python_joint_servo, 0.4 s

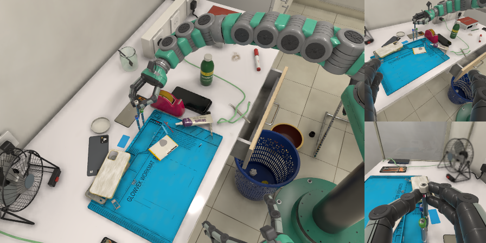R joints -10 27 18 7 73 27 -23, 924 -119 917, 46 86 -24, 89 -45 9, 4, tips 0 -12 146, 12 10 147, -12 9 147. L joints 8 9 28 20 13 25 -11, 632 296 1061, 39 -79 -47, -89 -46 3, 126, tips 0 75 145, 12 -74 147, -12 -74 147. Camera 742 493 1681, 3 -58 -82, -100 -4 -1
right.servo_j([-0.181, 0.468, 0.312, 0.121, 1.272, 0.469, -0.409])
right.gripper.move(0.004)
right.move_thumb(0.000, -0.012, 0.146)
right.move_index(0.012, 0.010, 0.147)
right.move_middle(-0.012, 0.009, 0.147)
left.servo_j([0.143, 0.149, 0.492, 0.344, 0.225, 0.432, -0.198])
left.gripper.move(0.126)
left.move_thumb(0.000, 0.075, 0.145)
left.move_index(0.012, -0.074, 0.147)
left.move_middle(-0.012, -0.074, 0.147)

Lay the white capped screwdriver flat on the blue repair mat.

right.servo_j([-0.148, 0.432, 0.288, 0.123, 1.214, 0.466, -0.315])
right.gripper.move(0.000)
right.move_thumb(0.000, -0.005, 0.143)
right.move_index(0.012, 0.004, 0.144)
right.move_middle(-0.012, 0.004, 0.145)
